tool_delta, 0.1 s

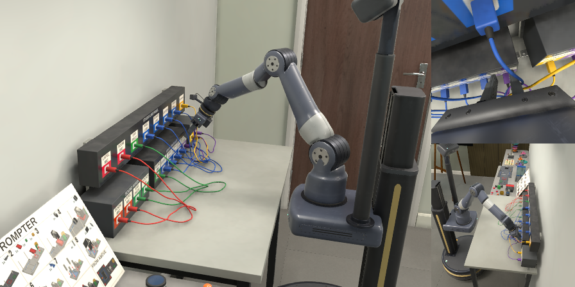R -95 658 1936, -56 82 12, 22 1 97, 27. Base. Camera 758, 1 34 94, 100 -3 0

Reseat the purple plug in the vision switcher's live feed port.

R490502515500500500500 B500500500
